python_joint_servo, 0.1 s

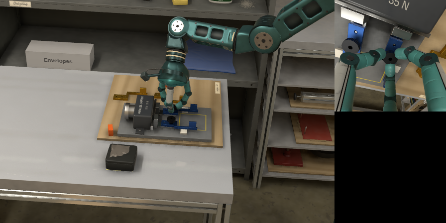R joints -31 37 52 39 -95 84, 457 311 957, 0 -1 -100, 63 -77 0, 18, tips 0 -17 152, 15 9 152, -15 9 151. Torso joints 845. Base. Camera -679 1230 1925, 65 -51 -56, -60 -80 3
arm.servo_j([-0.548, 0.643, 0.914, 0.688, -1.653, 1.459])
arm.gripper.move(0.018)
arm.move_thumb(0.000, -0.017, 0.152)
arm.move_index(0.015, 0.009, 0.152)
arm.move_middle(-0.015, 0.009, 0.151)
torso.move(0.845)
base.move(0.000, 0.000, 0.000)

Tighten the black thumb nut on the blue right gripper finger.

arm.servo_j([-0.542, 0.606, 0.989, 0.700, -1.629, 1.532])
arm.gripper.move(0.021)
arm.move_thumb(0.000, 0.012, 0.133)
arm.move_index(-0.020, -0.012, 0.122)
arm.move_middle(0.019, -0.011, 0.123)
